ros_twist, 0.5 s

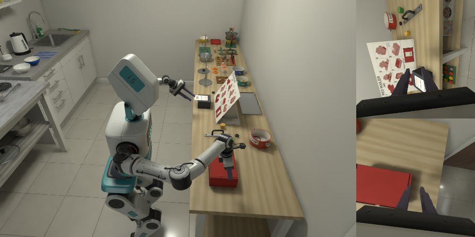R 590 -177 143, 22 -1 -98, -4 -100 0, 30. L 414 588 163, 79 0 -62, -62 -1 -79, 38. Base. Camera 313 -1010 1166, -1 80 -61, 100 0 0

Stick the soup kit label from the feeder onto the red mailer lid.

right_twist: {linear: {x: 0.008, y: -0.032, z: 0.004}, angular: {x: 0.00, y: 0.02, z: 0.00}}
right_gripper: {position: 0.030}
left_twist: {linear: {x: -0.043, y: 0.231, z: -0.030}, angular: {x: 0.00, y: -0.01, z: -0.16}}
left_gripper: {position: 0.038}
cmd_vel: {linear: {x: 0.000, y: 0.000}, angular: {z: 0.000}}
